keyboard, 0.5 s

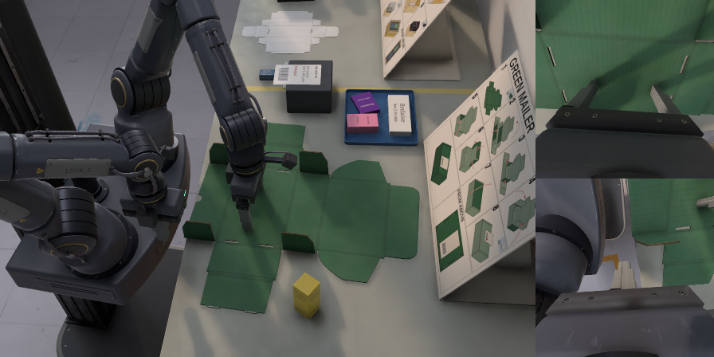R -271 973 736, 0 100 0, 98 0 -22, 0. L -98 1025 842, 1 100 0, -22 0 -98, 98. Base. Camera 1039, -5 74 67, 100 6 0

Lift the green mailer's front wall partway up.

R> d7 w12 q1 L> d18 r15 w38 q2 x1
